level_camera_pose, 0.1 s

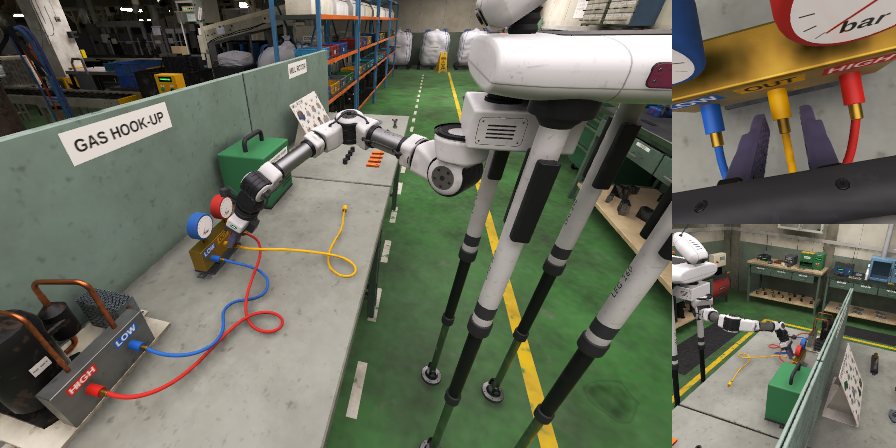R -323 557 765, -47 87 12, 26 1 97, 30. Base. Camera 637, -1 55 84, 100 2 0
R419639441453587512526501597030 B500500500

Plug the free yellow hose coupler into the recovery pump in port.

R429633444454587516534500594030
